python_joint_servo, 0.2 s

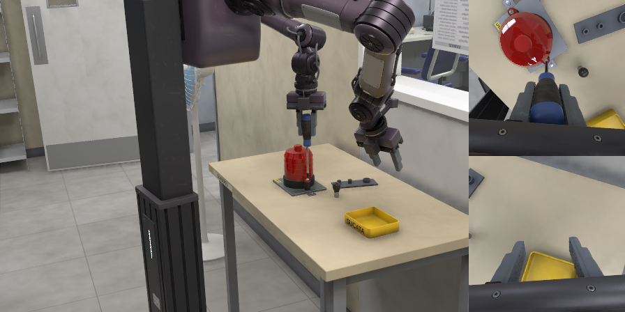R joints 53 71 -101 115 -15 -34 -89, 427 -249 945, 49 13 -86, 25 -97 0, 55. L joints 76 23 -105 101 -72 -17 29, 381 50 978, 0 0 -100, 66 -75 0, 29. Torso joints 921. Base. Camera -651 -1378 1476, 45 84 -31, 87 -49 -5
right.servo_j([0.933, 1.245, -1.766, 2.005, -0.266, -0.593, -1.549])
right.gripper.move(0.055)
left.servo_j([1.322, 0.397, -1.826, 1.765, -1.263, -0.297, 0.502])
left.gripper.move(0.029)
torso.move(0.921)
base.move(0.000, 0.000, 0.000)

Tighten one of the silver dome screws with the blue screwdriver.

left.servo_j([1.328, 0.395, -1.835, 1.766, -1.258, -0.293, 0.994])
left.gripper.move(0.000)
